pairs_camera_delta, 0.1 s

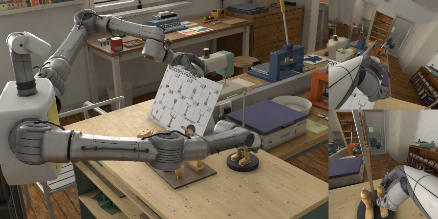R 335 153 1719, 3 48 88, 99 -11 3, 29, tips 15 28 134, 25 73 136, 7 73 135, -11 46 62. L 161 -157 1818, 69 68 -22, -58 35 -73, 34, tips 14 -25 134, 26 -76 135, 7 -76 135, -11 -43 71. Base. Camera 939, -5 -91 -40

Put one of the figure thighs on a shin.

R: position x=+0 y=+0 z=+0 grip=+5 thumb thumb_x=-1 thumb_y=-2 thumb_z=+0 index index_x=+0 index_y=+3 index_z=+0 middle middle_x=+0 middle_y=+2 middle_z=+0 ring ring_x=+0 ring_y=-1 ring_z=+6 | L: position x=+0 y=+0 z=+0 grip=+1 thumb thumb_x=+0 thumb_y=+0 thumb_z=-1 index index_x=+0 index_y=-1 index_z=+0 middle middle_x=+0 middle_y=+1 middle_z=+0 ring ring_x=+0 ring_y=+0 ring_z=+0 | base forward=+0 left=+0 turn_left=+0.0
